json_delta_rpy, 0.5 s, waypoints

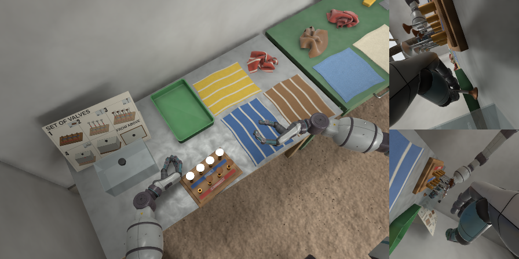R 798 -222 173, 88 47 -1, -47 88 0, 41, tips 21 27 153, 30 88 155, 6 89 154. L 957 190 67, 84 -47 -26, 49 87 0, 0, tips 20 -48 153, 31 -67 155, 6 -67 153. Base. Camera 526 261 1268, 37 -20 -91, -58 -81 -6

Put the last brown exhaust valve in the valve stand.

{"right": {"position": {"x": -0.4, "y": 0.0, "z": 0.4}, "grip": 0.35, "thumb": {"thumb_x": -0.1, "thumb_y": 0.1, "thumb_z": 0.0}}, "left": {"position": {"x": -15.0, "y": 10.2, "z": 69.7}, "rotation": {"roll": -2.6, "pitch": 2.3, "yaw": 1.4}, "thumb": {"thumb_x": 2.4, "thumb_y": -11.7, "thumb_z": -3.2}, "index": {"index_x": -1.5, "index_y": 10.0, "index_z": -3.0}, "middle": {"middle_x": 0.0, "middle_y": 1.9, "middle_z": -0.1}}}
